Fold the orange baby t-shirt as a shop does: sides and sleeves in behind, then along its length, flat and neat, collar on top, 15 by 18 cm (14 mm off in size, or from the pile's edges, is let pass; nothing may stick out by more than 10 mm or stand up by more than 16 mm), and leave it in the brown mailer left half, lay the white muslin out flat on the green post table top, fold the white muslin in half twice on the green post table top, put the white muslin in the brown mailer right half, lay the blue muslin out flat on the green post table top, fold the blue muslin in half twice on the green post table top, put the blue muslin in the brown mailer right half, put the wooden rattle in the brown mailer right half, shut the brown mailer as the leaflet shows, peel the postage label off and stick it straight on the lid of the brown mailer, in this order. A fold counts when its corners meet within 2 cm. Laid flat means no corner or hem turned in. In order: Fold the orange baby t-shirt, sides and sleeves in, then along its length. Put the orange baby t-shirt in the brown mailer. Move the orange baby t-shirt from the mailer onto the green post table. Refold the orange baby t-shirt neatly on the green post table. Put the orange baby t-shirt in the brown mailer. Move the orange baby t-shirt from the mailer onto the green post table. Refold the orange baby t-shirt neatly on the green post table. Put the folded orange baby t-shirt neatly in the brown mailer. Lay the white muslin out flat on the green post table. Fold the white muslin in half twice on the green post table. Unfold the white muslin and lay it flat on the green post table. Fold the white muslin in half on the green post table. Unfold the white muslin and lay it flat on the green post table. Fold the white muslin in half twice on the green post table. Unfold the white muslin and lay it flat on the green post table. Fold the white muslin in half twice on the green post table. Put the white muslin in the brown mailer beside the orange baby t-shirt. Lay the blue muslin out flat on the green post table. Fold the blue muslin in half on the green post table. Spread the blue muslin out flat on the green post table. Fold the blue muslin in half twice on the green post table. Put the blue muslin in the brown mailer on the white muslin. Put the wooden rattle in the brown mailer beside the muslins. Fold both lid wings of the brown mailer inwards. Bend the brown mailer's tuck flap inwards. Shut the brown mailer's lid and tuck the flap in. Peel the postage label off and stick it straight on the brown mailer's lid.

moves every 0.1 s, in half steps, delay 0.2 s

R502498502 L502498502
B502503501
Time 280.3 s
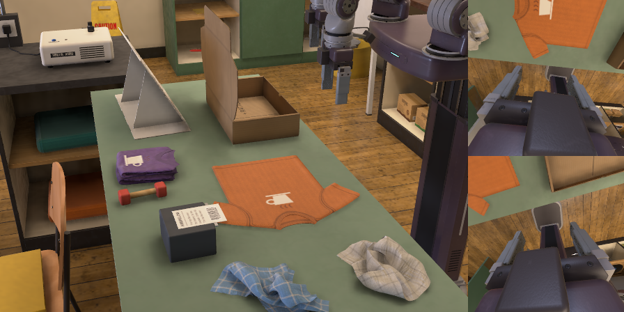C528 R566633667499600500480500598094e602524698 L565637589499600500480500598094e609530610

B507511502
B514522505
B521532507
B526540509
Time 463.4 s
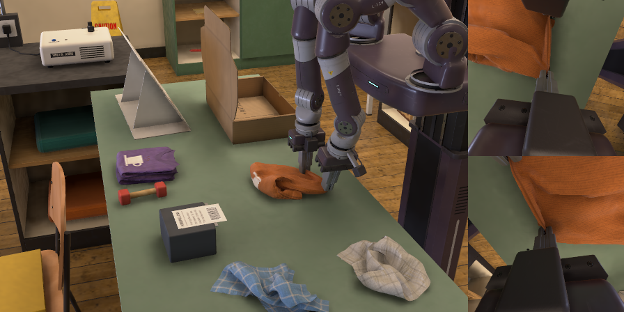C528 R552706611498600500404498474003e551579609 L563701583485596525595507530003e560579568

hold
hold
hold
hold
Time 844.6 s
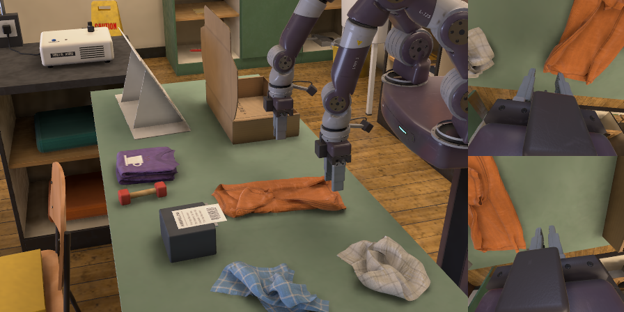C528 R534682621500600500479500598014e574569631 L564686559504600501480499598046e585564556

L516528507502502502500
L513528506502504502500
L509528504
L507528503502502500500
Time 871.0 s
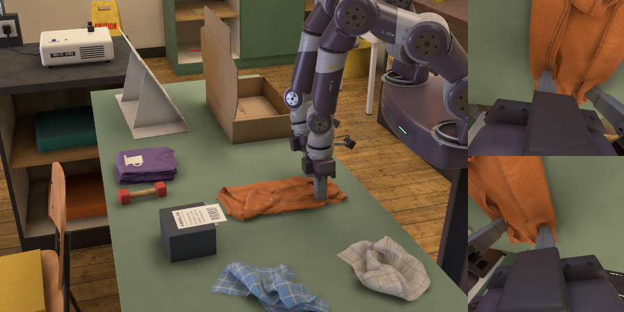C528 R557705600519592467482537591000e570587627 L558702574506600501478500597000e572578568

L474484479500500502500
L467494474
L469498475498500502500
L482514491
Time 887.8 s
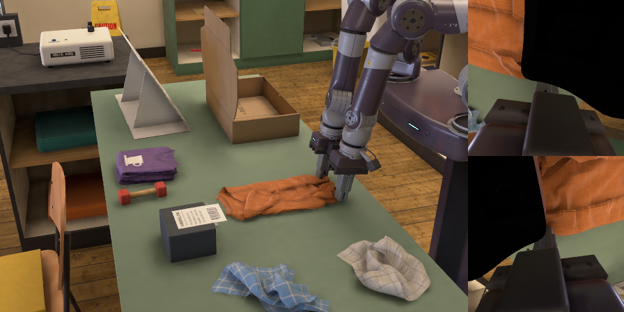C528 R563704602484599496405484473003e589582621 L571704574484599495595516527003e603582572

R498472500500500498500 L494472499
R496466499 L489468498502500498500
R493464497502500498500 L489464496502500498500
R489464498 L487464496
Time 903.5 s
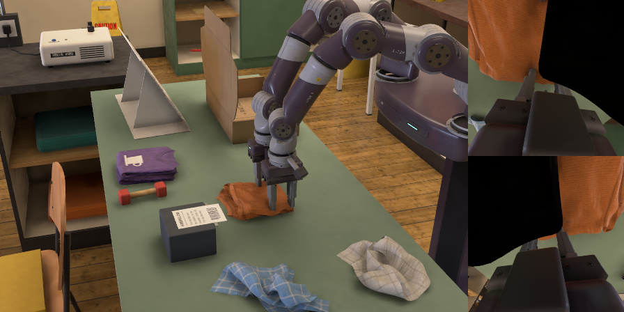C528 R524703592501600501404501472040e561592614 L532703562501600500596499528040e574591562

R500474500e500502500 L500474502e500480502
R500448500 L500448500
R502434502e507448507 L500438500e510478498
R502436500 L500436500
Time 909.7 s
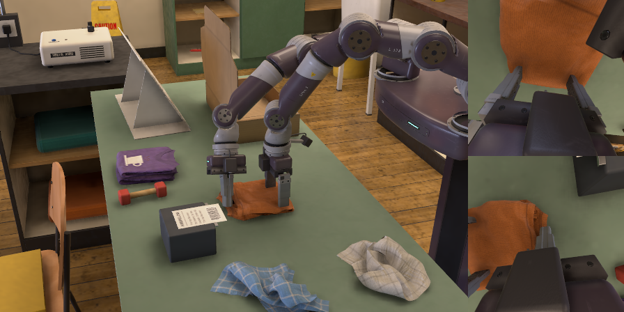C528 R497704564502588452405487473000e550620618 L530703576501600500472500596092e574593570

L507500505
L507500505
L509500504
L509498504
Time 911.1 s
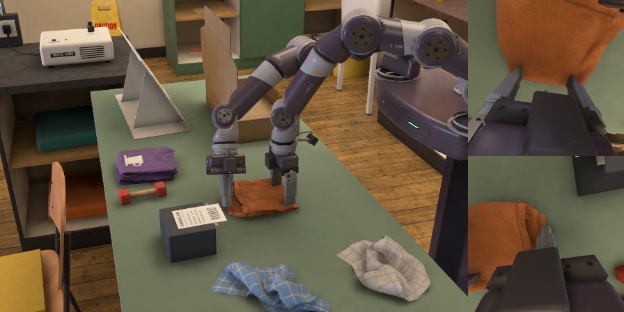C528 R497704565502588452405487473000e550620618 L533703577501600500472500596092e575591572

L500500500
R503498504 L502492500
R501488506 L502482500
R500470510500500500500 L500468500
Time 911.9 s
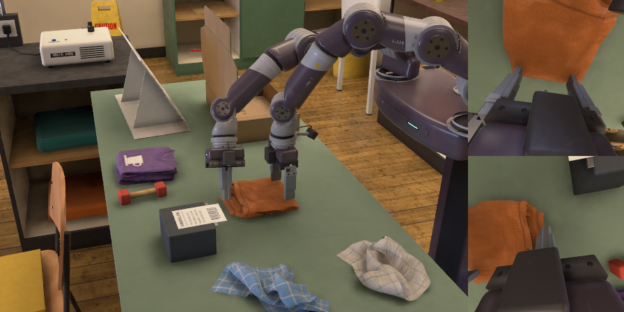C528 R496698568501588452405487473010e550612620 L533696578501600500472500596092e577586571

R499466547509502502508 L482476493
R500462555511502502500 L480476494
R503462560511500502506 L478476494
R506466566513502504500 L477482494
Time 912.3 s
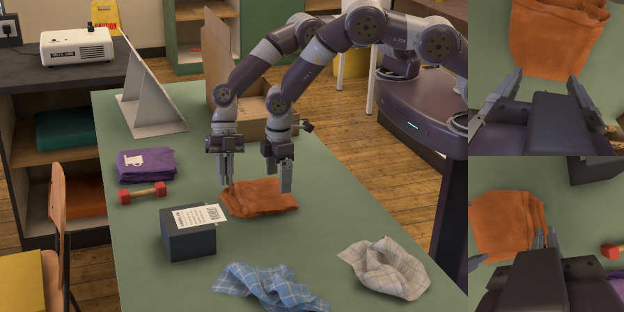C528 R495691577499590457405487473010e550601624 L529692576501600500472500596092e577585570

R511472567515502505506 L477488494
R519478568518502507500 L476490492
R525480569518502507505 L476492492
R524482565515502505500 L478494494
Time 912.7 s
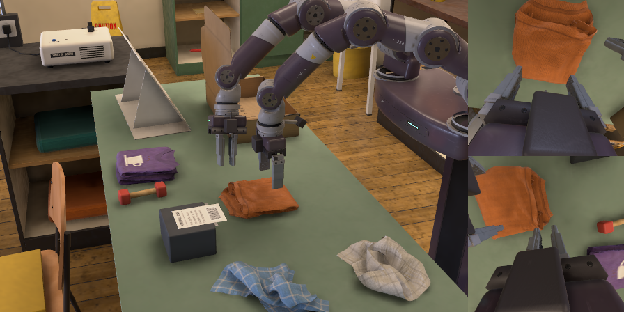C528 R497685591495594466405485473022e554588630 L524688575501600500472501596092e576587569

R523486559515502505503 L481494495
R519488547513502504500 L485494497
R515490534509500502500 L491496496
R508494519506500501500 L495498497
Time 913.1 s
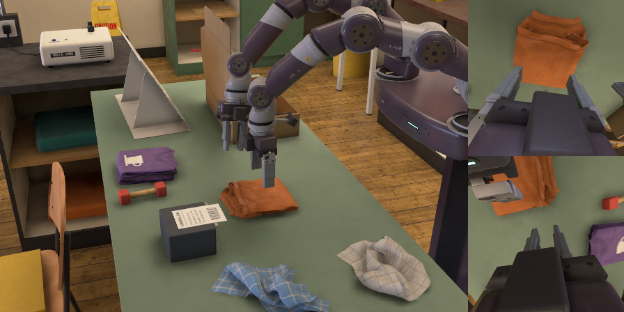C528 R502682605490597476405484473030e558579634 L518687574501600500472501596092e574590568

hold
R502498500 L502498500
hold
hold
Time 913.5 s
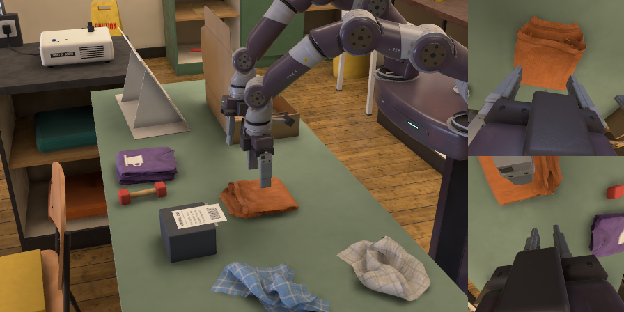C528 R503681608490597479405484473030e559578634 L517687573501600500472501596092e574591568

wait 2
R504496499
hold
R502498500
hold
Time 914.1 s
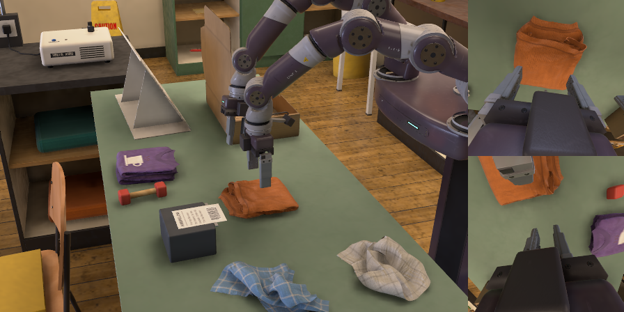C528 R503681608490597479405484473030e559578634 L517687573501600500472501596092e574591568

hold
R513496504500500502500 L502502502
R526496509500500502504 L502506502
R537496515500500502500 L502510502500498500500
R546494520503500504503 L502514502
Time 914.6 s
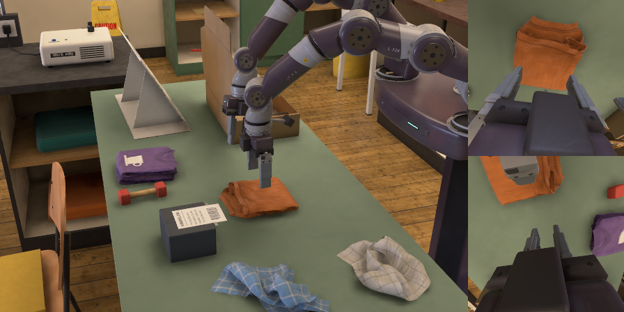C528 R505680609489597479405483473034e560576635 L517688574501600500472501596092e574591568

R553494521503500504500 L503516504500498502500
R555494522503500504504 L503518504500498502500
R556494528503500504500 L502520502500498500500
R555496530505502503504 L502520502500496500500
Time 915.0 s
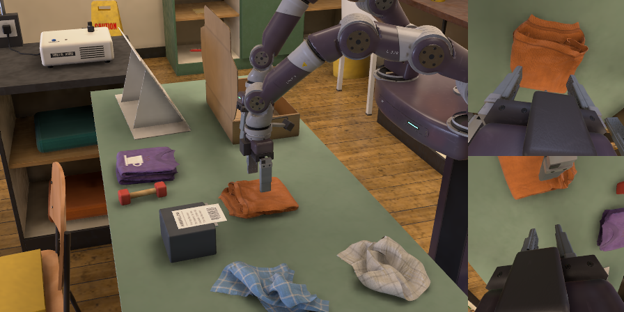C528 R516679614486597481406481473041e566569637 L517692574501600500470500596092e573594569

R551498535509502504500 L502520502
R548498540511502506503 L502524500
R542498541511502506500 L502522498
R536500540511502504500 L504520499
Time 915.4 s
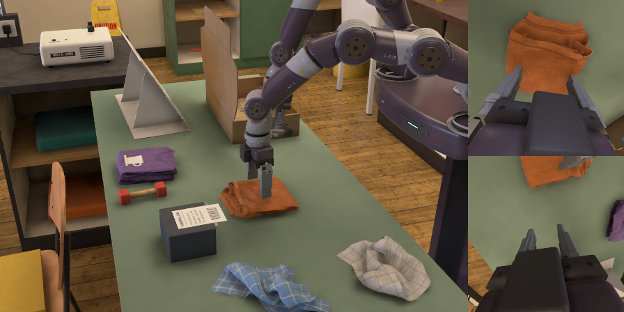C528 R527679622481597486406478473048e573563639 L517697575501600500469501595092e572598569

R529500533511502504500 L504516499
R523498524509502502500 L502510500
L502506500
R505500503500500500503 L502502500
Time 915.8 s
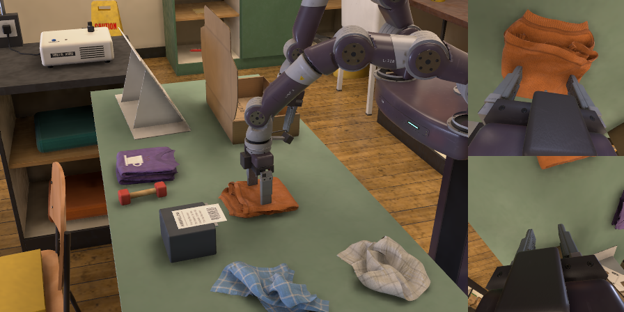C528 R533679629478597493407477473048e576560640 L517701574501600500469500595092e571601569

R502500502500500500500
hold
hold
hold
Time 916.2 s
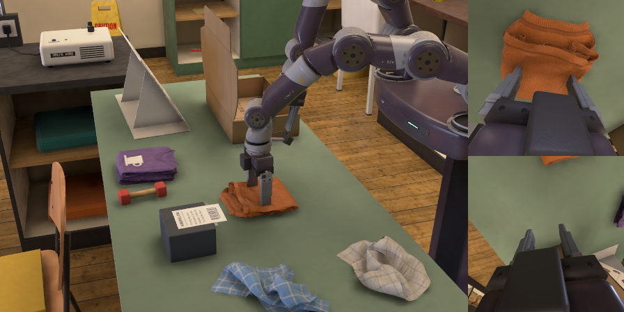C528 R534679629478597494406477473051e576560640 L517701575501600500469500595092e571601569

hold
L502500500
hold
L502500500
L502502500
hold
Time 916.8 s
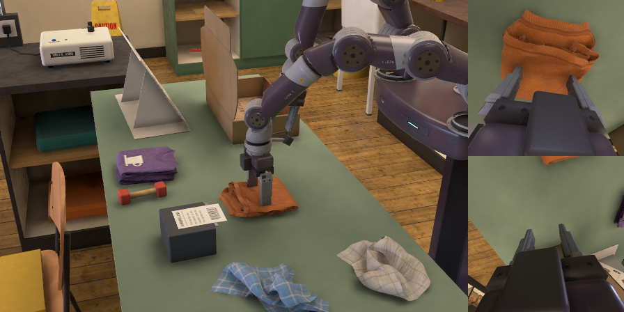C528 R534679629478597494406477473051e576560640 L517701575501600500469500595092e571601569

hold
hold
L502500500
L502502500
hold
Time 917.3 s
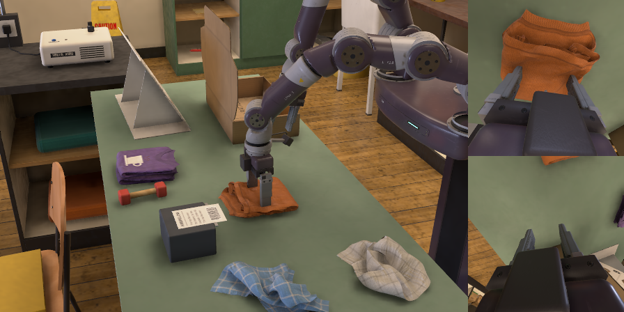C528 R534679629478597494406477473051e576560640 L517702575501600500469500595092e571602569

hold
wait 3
Re491496498 L504500497e502502500
Le500504498
L502502498500496500500
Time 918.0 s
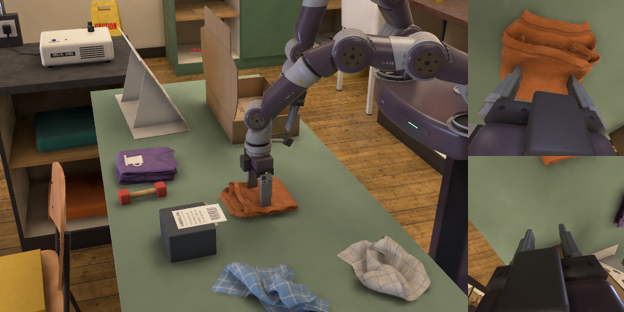C528 R534679629478597494406477473051e575560640 L517702575501600500469501595092e571602569

L502502500500490500500
L502498500500484500500
L502498500500480500500
L502500500500476500500
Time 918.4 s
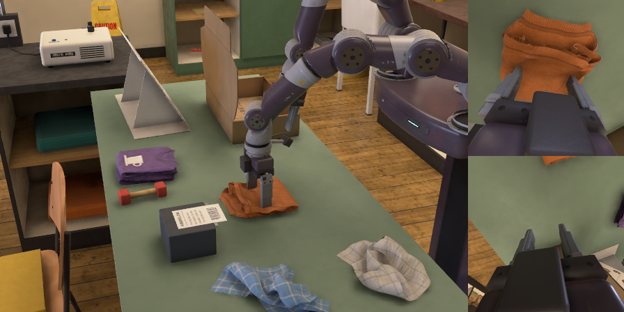C528 R534679629478597494406477473051e575560640 L517703574501600500464501593092e571602569

L502500500500474500500
L502500500500474502500
L502500500498474502500
L502500500498474500500
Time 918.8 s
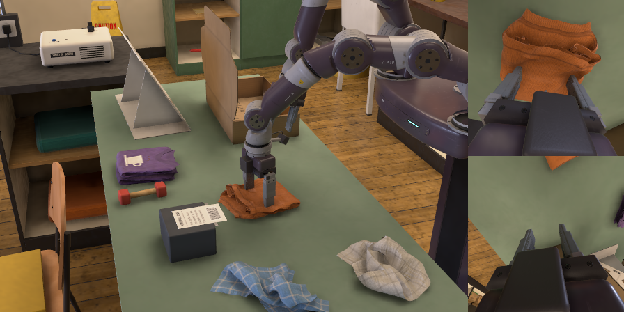C528 R534679629478597494406477473051e575560640 L517702574501600500447501585092e571602569

L502498500500472500500
L502498500500472500500
L504500497500474500500
L502500500500474500500
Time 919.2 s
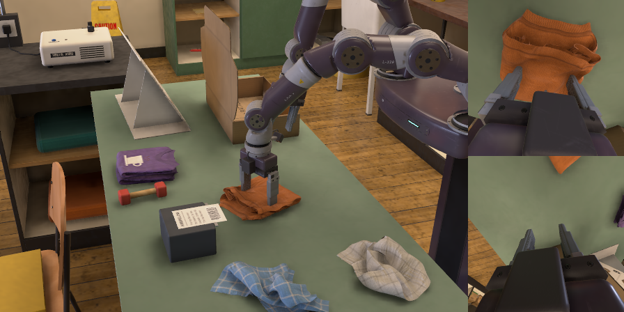C528 R534679629478597494406477473051e575560640 L517702574501600500430501572092e571602569

L502500500500474500500
L502500500500474500500
L502500500500474500500
L502500500500474500500
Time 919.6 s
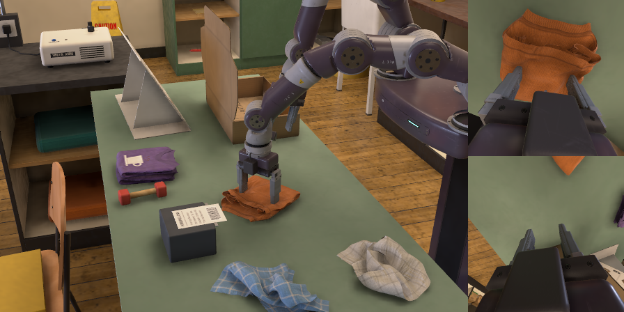C528 R534679629478597494406477473051e575560640 L517703574501600500417501556092e571602569

L502500500500474500500
L502500500498474500500
L502498500498474502500
L502498500500472502500
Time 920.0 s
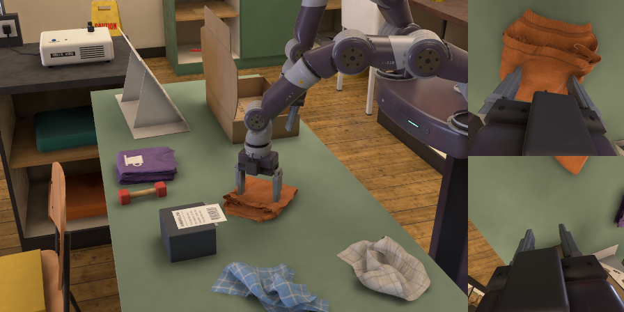C528 R534679629478597494406477473051e575560640 L517703574501600500408501538092e571603569

L504500499500472500500
L502500500500474500500
L502500500500474500500
L502500498500474500500
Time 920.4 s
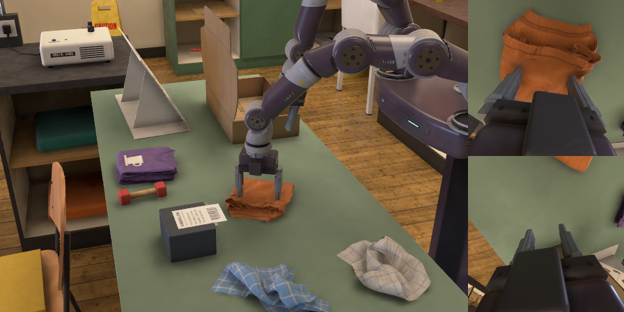C528 R534679629478597494406477473051e575560640 L517703574501600500402501518092e571602569

L502500500500474500500
L502500500500474500500
L502500500498474500500
L504500499498476500500
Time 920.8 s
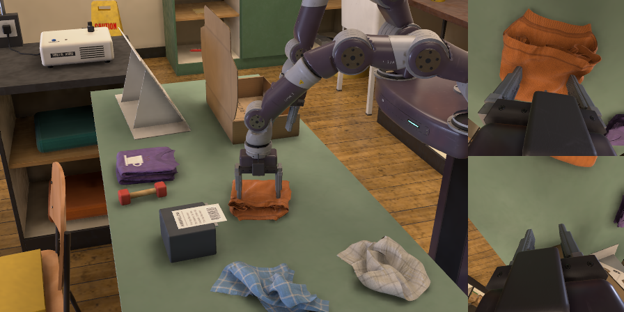C528 R534679629478597494406477473051e575560640 L517703574501600500400501498092e571602569

L504500499500478500500
L502498500500482500500
L502498500500488500500
L502500500500494500500
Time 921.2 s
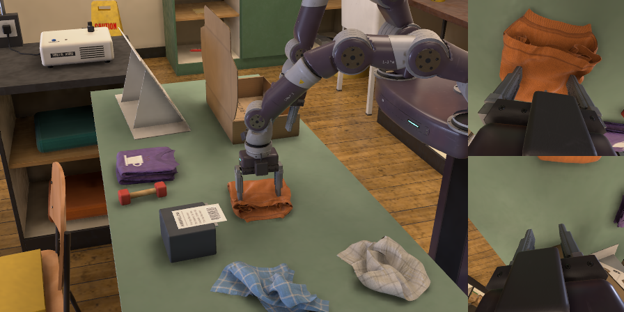C528 R534679629478597494406477473051e575560640 L517703574501600500402501480092e571602569

hold
hold
B499500500
B493500500
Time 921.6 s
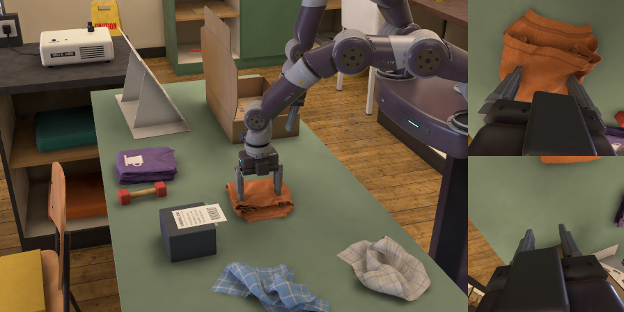C528 R534679629478597494406477473051e575560640 L517703574501600500403501476092e571603569

B482500500
R506496501500500502500 B470500500
B458500500
R508494500 B449500500
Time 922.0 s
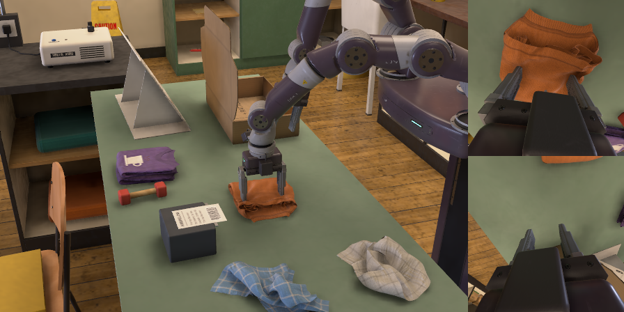C528 R540680631478597494406477473051e582559642 L523703576501600500403501476092e578602571

B443500500
B440500500
B439500500
B440500500
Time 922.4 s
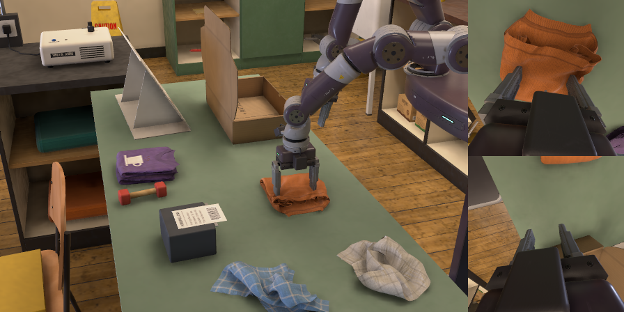C528 R565679638477597494407477473051e606559648 L548702583501600500403501476092e602602578

B445500499
B453500499
B463500500
B474500500
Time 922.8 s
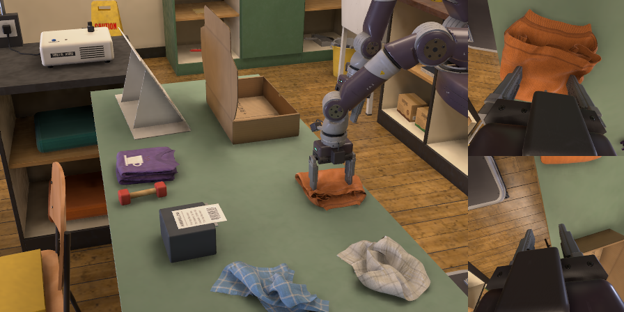C528 R591679645477597494407476473051e629560655 L574702590501600500403501476092e625603584

B487500500
hold
hold
hold
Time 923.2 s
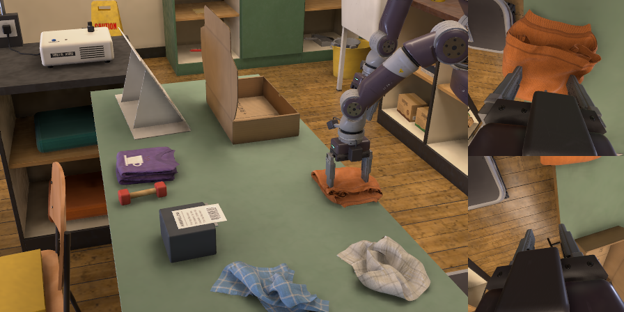C528 R595679646477597494407476473051e636560657 L579702591501600500403501476092e632603586

hold
hold
hold
hold
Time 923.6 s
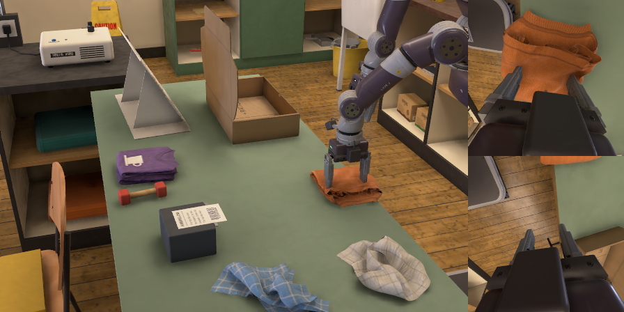C528 R595679646477597494407477473051e636560657 L578702591501600500403501476092e632602586

R500500500500500502500
R498508498498500509500 L506498501
R495516497495500517500 L509498502
R493520495494500522500 L511500502
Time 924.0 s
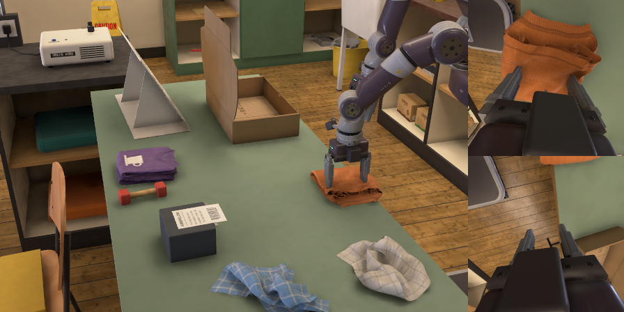C528 R594680646475597493407474473051e635560656 L579703591501600500403501476092e632602586

R493520495494500522503 L508498500
R493518495494500522500 L508498500
R493518497494500522500 L508498500
R493520497494500522500 L506490501
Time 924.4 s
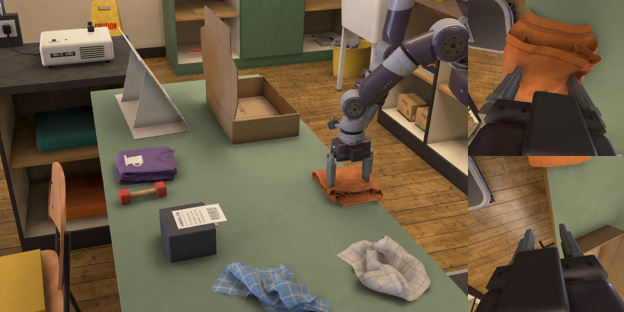C528 R592685645460591489413458475054e632565656 L580703591501600500403501476092e632601586

R493520495494500522500 L502480500
R495518495494500522500 L502464500
R495516497494500522500 L504456497500500500497
R499514494495500517500 L505462493500506500500
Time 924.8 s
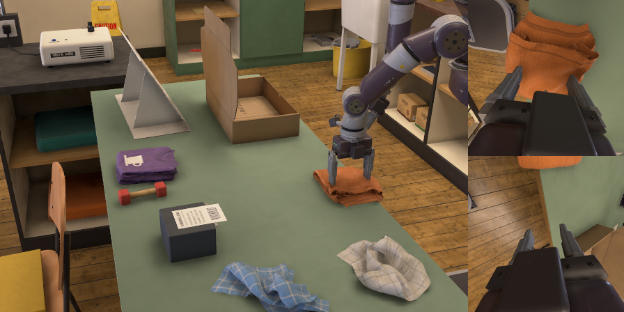C528 R590689644446583485420444477054e628573654 L581698592501600500403501476092e633597586

R504512491496500511503 L506474487500512500497
R508512486496500511500 L509474482500518500500
R509514484497500515503 L512466477500522500496
R511518482497500517500 L513462473502524498500
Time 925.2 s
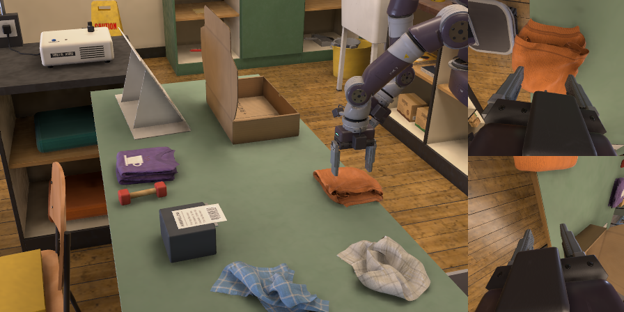C528 R590693642437576482427435479057e625580652 L582691589501600500401501485086e635591585

R512518477495498519500 L515462471502528498495
R514516477495498517500 L516466468500530500500
R514512479495500515500 L518470468500528500496
R516510477496500513500 L520474468500528500500
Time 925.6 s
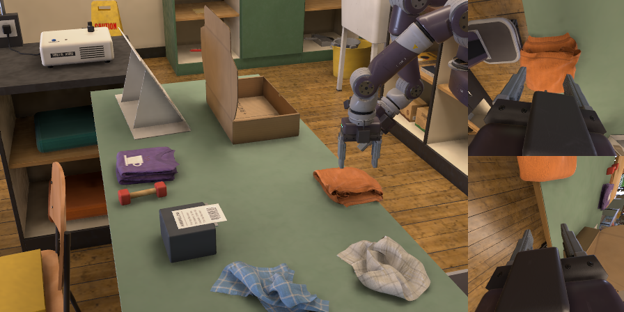C528 R592697638428567480436426481059e624590645 L584684583501600500400501506077e638584581

R518510474498500511500 L522476465500530500495
R518508474498500511500e531528468 L526478463500530498500e508486488
R518508474498500511500 L528480464500528498495e513476481
R518506474496500509500 L530482464500528500500e514474479
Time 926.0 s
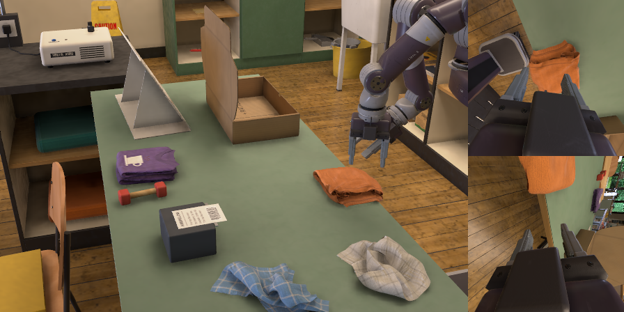C528 R596699632423560478443420483059e627598637 L589679575501600500404501528068e642578577

R518506474496500509500 L528482464500528500495e517476481
R519506472498500509500 L532484465500528498500e517480481
R517504472498500509500 L532482465500528500495e519480482
R517504470498500509500 L531484468500530500500e519480482
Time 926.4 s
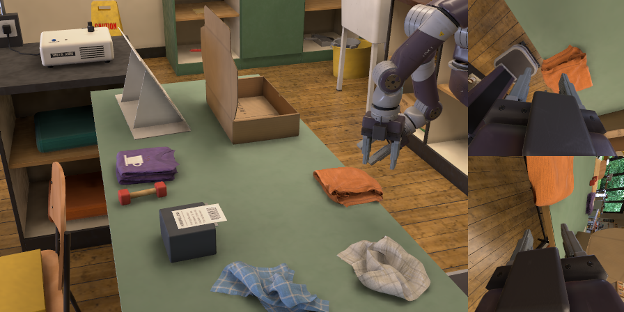C528 R599701626419553477449416485059e633604628 L595675567501600500413501549058e646572572

R517504470498500511500 L531484470500530498495e517482484
R514504469498500511500 L529484472500528498500e517482484
R512506467498500509500 L530484474500528500496e520484486
R512506465497500507500 L530484476500528500500e520482488
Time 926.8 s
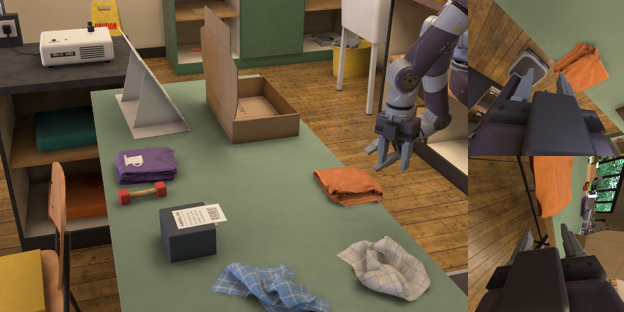C528 R602702619415547476455412487059e641609619 L602672560501600500426501567048e651567568

R513504463497500507500 L533486480500528498496e520484488
R513504463499500506500 L533486482500528498500
R513504461499500506500 L532486484500530500495
R513504459497498507500 L532486484500530500500
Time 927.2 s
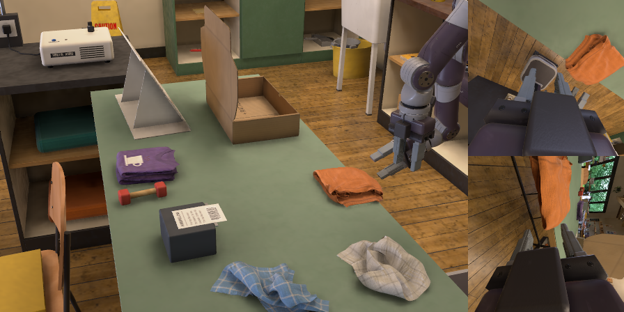C528 R605704611413542476460409488059e648613612 L609669555501600500443501582040e656563566

R511504459497498507500 L532486484500528498497
R509504464499500506500 L530486486500526498500
R510504468499500504500 L526488489500522500500
R510502476498500502500 L521490492500518500500
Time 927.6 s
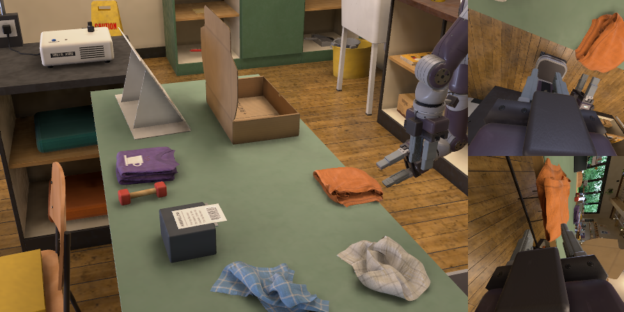C528 R607705602410537475465407489059e655616607 L615666551501600500462501593032e661559564

R507500482498500502500 L517492493500514498500
R504500491 L509496496500508498500
R502500498 L502498502500502500497
hold
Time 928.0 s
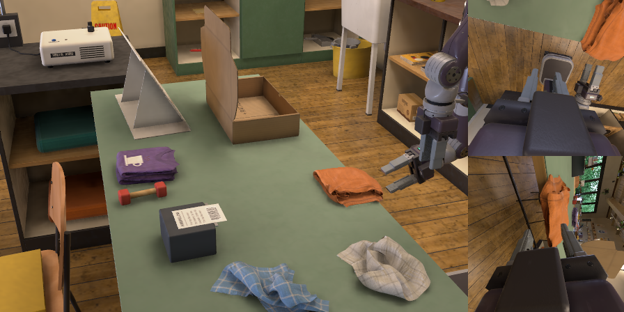C528 R608706597410535475466406490059e659617605 L619665549501600500473501596032e663558564

hold
hold
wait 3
R499498504 L501496504
hold
